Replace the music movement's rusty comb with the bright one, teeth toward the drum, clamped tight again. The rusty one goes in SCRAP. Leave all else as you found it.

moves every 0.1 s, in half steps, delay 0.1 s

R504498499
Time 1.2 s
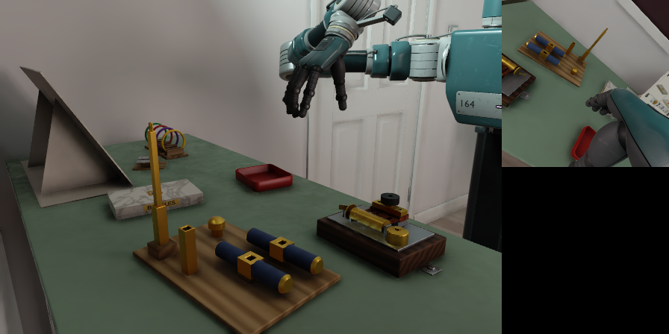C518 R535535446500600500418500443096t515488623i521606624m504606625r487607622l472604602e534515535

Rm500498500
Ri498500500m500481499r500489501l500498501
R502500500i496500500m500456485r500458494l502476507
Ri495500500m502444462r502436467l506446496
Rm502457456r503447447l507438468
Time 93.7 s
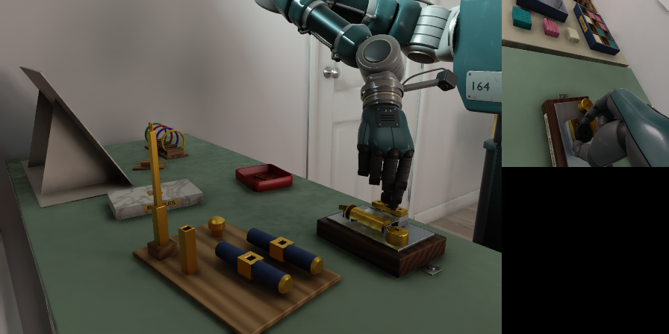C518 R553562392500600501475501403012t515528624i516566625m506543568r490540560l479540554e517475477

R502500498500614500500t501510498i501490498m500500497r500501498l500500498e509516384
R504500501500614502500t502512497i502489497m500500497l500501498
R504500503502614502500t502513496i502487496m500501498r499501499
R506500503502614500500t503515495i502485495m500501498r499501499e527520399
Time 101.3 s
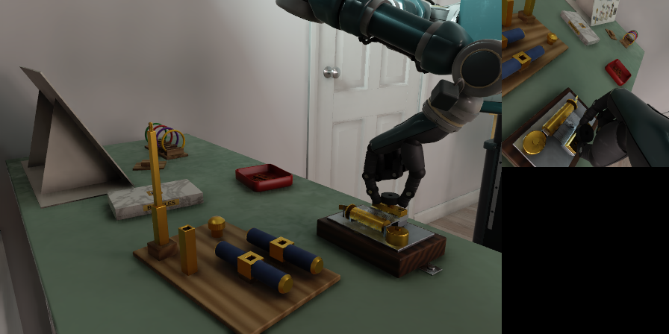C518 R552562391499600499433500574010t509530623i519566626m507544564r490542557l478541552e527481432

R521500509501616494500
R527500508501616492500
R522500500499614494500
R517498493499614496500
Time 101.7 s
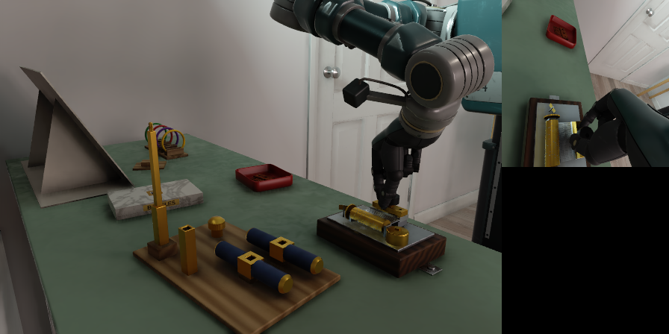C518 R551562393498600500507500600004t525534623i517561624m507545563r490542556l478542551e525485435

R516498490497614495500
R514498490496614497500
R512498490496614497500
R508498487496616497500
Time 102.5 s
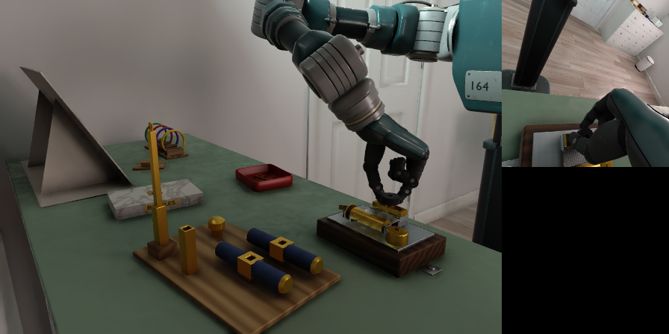C518 R554562394500600502600500492002t526535623i516560624m507545563r490542556l478542551e515488465

R496496489496598501500
R494496489496578501500t494512496
R493498491496538501500t493506498i501492497m500500502r500500502l500499501
R491498490496496501500t491494501i499504500m500499507r500499504l500499503
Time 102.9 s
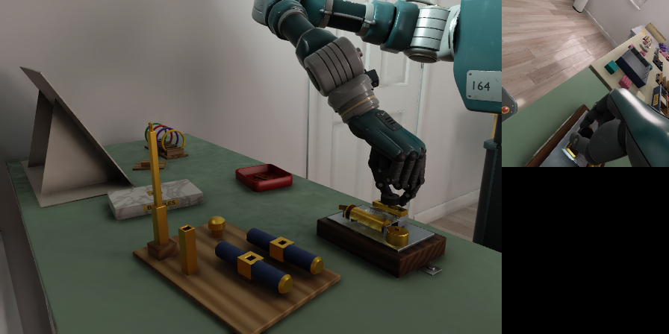C518 R555562393501600502574501432002t524535623i516560624m507545563r490543556l478542551e516480477

R491498492498454502500t491486502i499512501m500499506r500499506l501498507
R493500493498422502500t490485501i499513501m500499508r500499504l501499505
R495500491498398502500t488484501i499512501
R503500494500386500500t493489500i500504500m499500505r500500502l500500502e500532411
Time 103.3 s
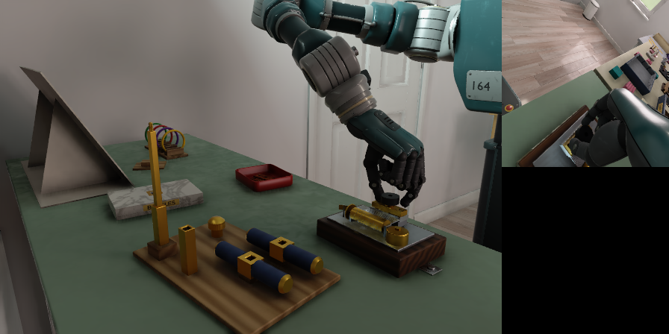C518 R553562393500600501587500451016t519526624i515570625m507543570r490541562l479540557e515485475

R505500497500382500500t497495500
R507498497500380500500t501502500r500500502
R506498499498380500500t503504500r500500502l500500501
R504500499500380500500e527498407
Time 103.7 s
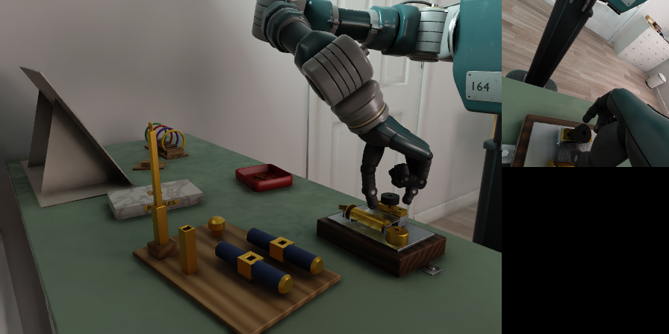C518 R553562392500600500596500529027t513517624i515574625m506543574r490541564l478540558e516490456

R502500498500380502500r500499501
R503500496500380502500r500499501
R504500499500380502500l501499501
R504498499500380502500
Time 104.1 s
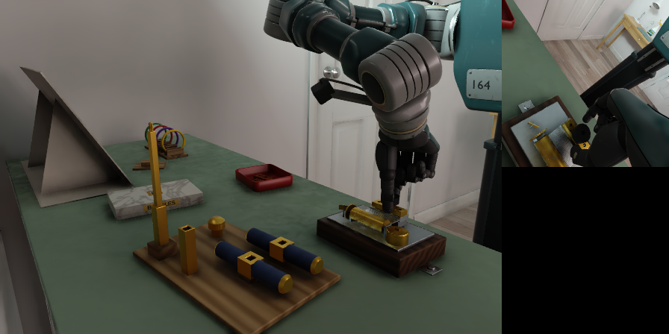C518 R553562392500600500543500590024t515520624i515574625m506543575r490541565l478540559e521490440

R502498498502380502500e524476463
R502500498502382502500
R502500500502382502500
R500500500500382502500t500501500e505466505
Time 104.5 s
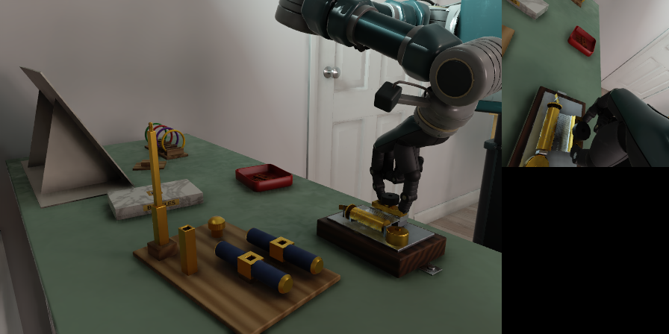C518 R554562392500600500461500592024t515520624i515575625m506543575r490540566l479539560e526486433

R493500495498382502500t500509499i502492499m500500498r500500499l500501498
R484500487498382502500t501516497i503485498m500500497r500500497l501500497
R477500478496380501500t501518496i503482497m500500497l501500497
R479500466494378501500t500493501i501503501m500501502r500500501l500500501
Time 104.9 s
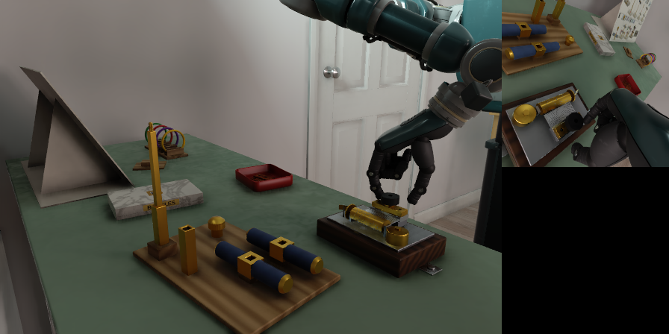C518 R556562397501600503406500535014t515527623i514570624m506543572r490540565l479539558e526480436

R485498455492376501500i500510502m500500502l500500502e478462582
R495498457494376499500i500512502m500500502e478466600
R505500493498378500500i500504500m500500501r500500501l500500501e474476623
R504496511496380497500i500499499e475484638
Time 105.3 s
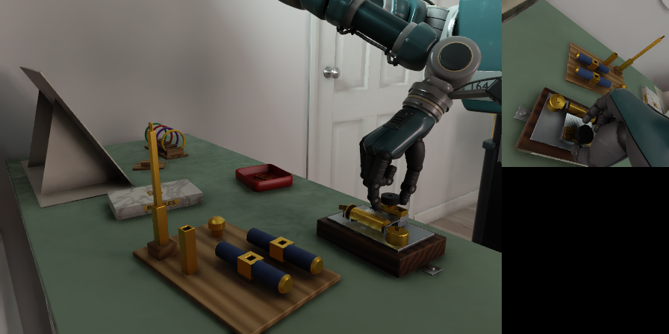C518 R553563390500600502411501454022t515522624i515574626m506543574r490540566l479539559e522473449

R502496512498380498500e489482626
R501496504498384500500t500504500i500497500e505472594
R501498496498406500500t500510500i500492500e508476560
R501498494498432498500t500511500i500489500e507482532
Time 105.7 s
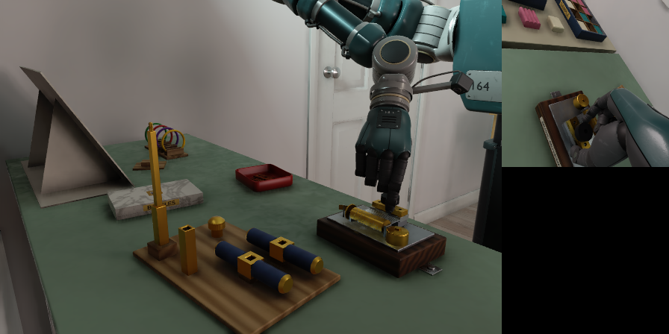C518 R553562393499600501474501403023t515521624i515573625m506543574r490540566l479539560e520468472

R501498496498464498500t500502500i500498500
Rt500506498i501494498m500500498r500500498l500500498
Rt501514495i502489496m500500497r500500497l501500497
Rt501515496i502487496
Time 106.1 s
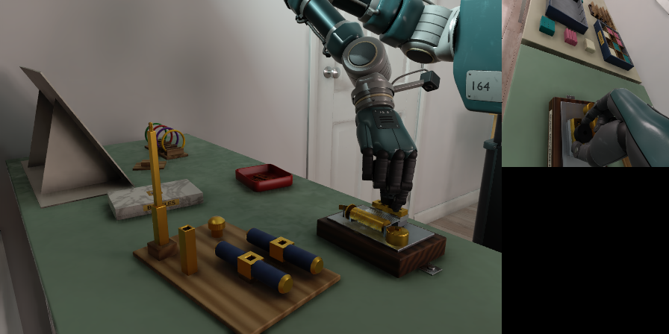C518 R553562392500600500506500400014t516526624i515567625m506543574r490540566l479539559e521465476

R504500499500504500500t500519494i502484495m500500497r500500497l501501497
R506500499500522500500t500521493i503481494m500500497r500500497e481544519
R506500499500546498500t500523492i503480493m500500497l500500498
R504500501500578498500t502523492m500500497r500500497l500500498
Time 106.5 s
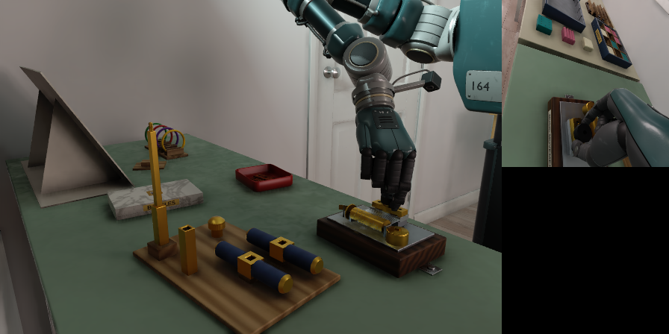C518 R553562392500600500500500400011t516528624i515565624m506544570r490540562l479540556e519469477

R504500499502602500500i503480493m500500497l500500498
R504500499500612500500
R504500499500614502500t504522493m500500497r500501498l500501498e507520386
R504500501500614502500e523508374
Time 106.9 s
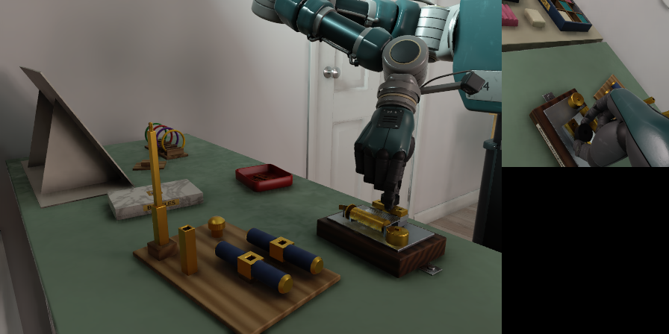C518 R553562392501600500440501420010t514529623i517565624m506544566r490540559l479540553e516480468

R504500501502616500500e530504381
R506500501502616500500t505522493m500501498r500501499l500501499e531508396
R506498501502616500500e530512414
R506500501502614500500e532502428
